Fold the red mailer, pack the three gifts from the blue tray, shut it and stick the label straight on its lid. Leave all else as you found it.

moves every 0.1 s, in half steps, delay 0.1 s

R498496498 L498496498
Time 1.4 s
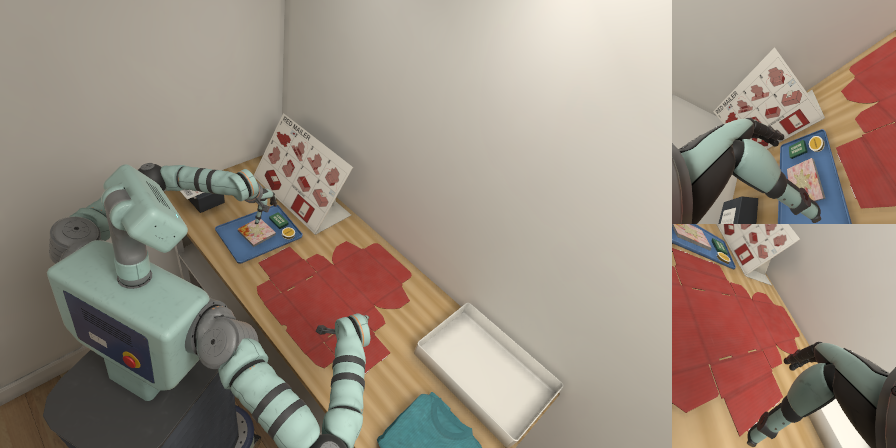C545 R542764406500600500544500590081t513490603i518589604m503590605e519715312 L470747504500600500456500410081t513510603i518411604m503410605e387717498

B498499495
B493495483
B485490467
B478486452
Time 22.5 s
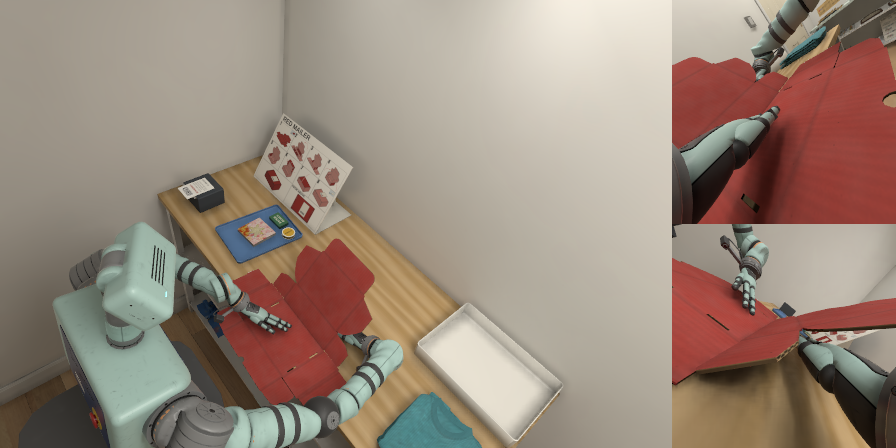C545 R539807426467592520449464578025t545587564i522621581m504628586e519759350 L475809432516597482402517504025t546413563i522379582m504370585e377768470

Rt501500499 Lm492515513
Rt501500499 Lm493517513
hold
R500498496 Lm493517514
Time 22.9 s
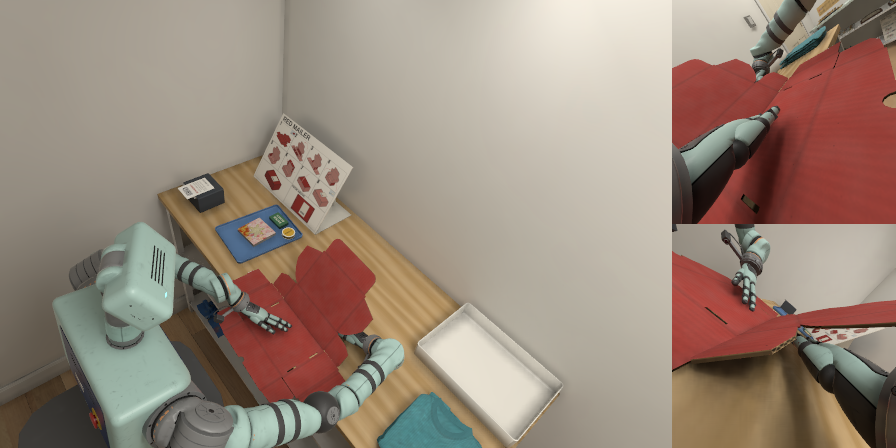C545 R540807426468593520448465578025t546587563i522621581m504628586e519758351 L475809432516597482402517504025t546413563i522379582m503371585e378768470

R503498486496504500500
R505496469492508499500 Lm493516514
R511498447486514499500
R515498428482518500500
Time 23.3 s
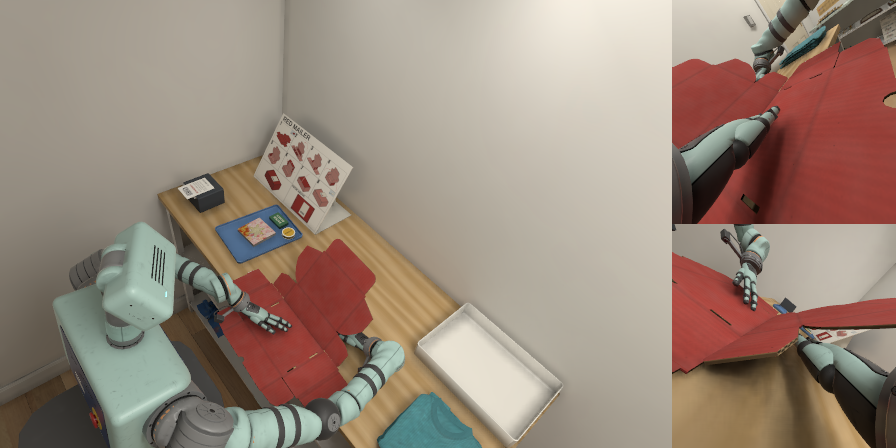C545 R541807423470594518450468581025t547587562i522621581m504628586e520760346 L475809432516597482402517504025t546413563i522379582m504371584e378768470

R518498418480520498500
R517498414478520498500 Lm493517515
R513496416480520500500
R510490423482518500500 Lm493518516
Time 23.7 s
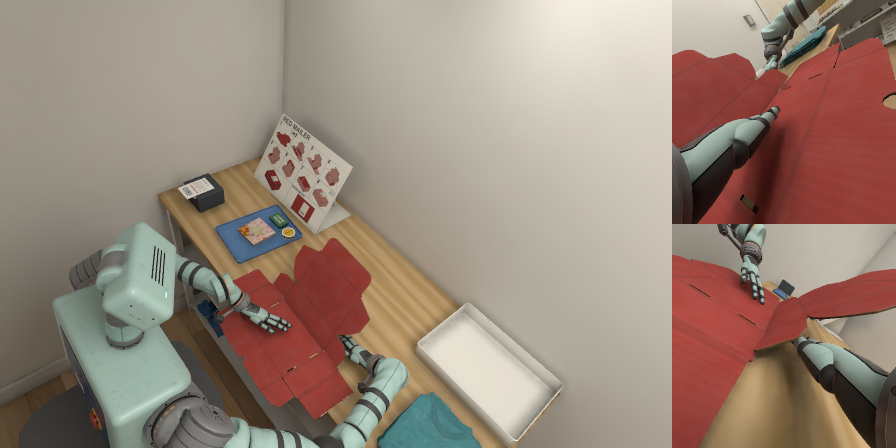C545 R545807406473596508463482591024t546588562i522621581m504628586e523763326 L475809432516597482401517504025t546413563i522379582m503371584e378768470

R497482434486510497500
R482472446492504497500
R467464457495500494500
R458460468499496492500
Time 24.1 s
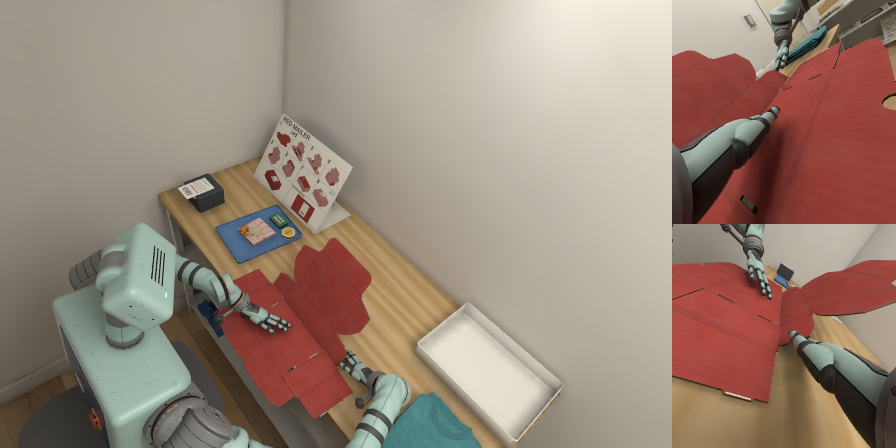C545 R545804390476597500471493596025t547587562i522621581m504628586e524760310 L475809432516597482402517504025t546413563i522379582m503371585e378768470

R450460481501494492500 Lm494519516
R447462493501494492500i501500500
R447468512501492492500 Lm495519516
R449476529501492492500i502500500
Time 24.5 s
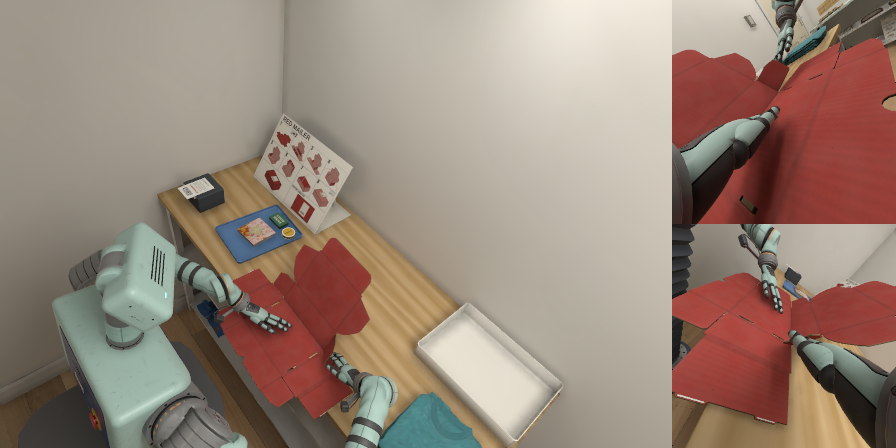C545 R535796386483599500468495595025t547587562i521620582m504628586e523757299 L475809432516597482402517504025t546413563i522379582m503371585e378768470

R458484545501494490500
R470494555501494490500
R482506560501494490500m500499501 Lm496519516
R490516559499496490500
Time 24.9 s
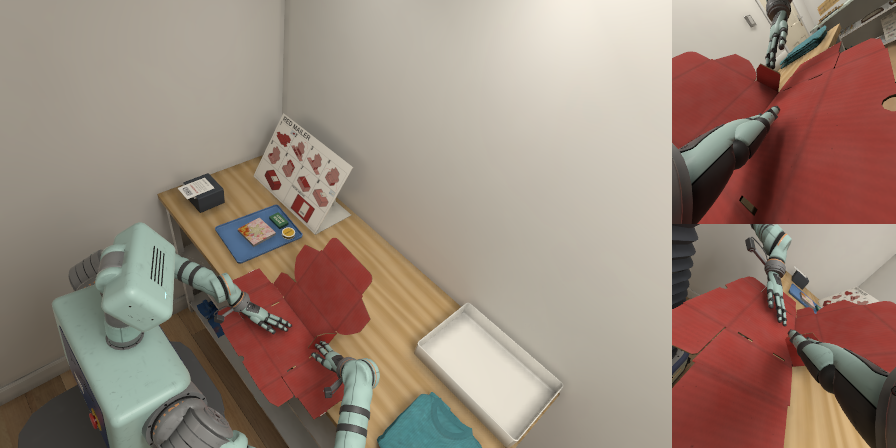C545 R526793394491600499463497593024t547587562i523620582m504628586e524757304 L475809432516597482402517504025t546413563i522379582m502371585e378768470

R497524551499498490500i499500500 L496512500
R502530540499498490500
R505528528499498492500
R504522518499498494500 Lm496519516
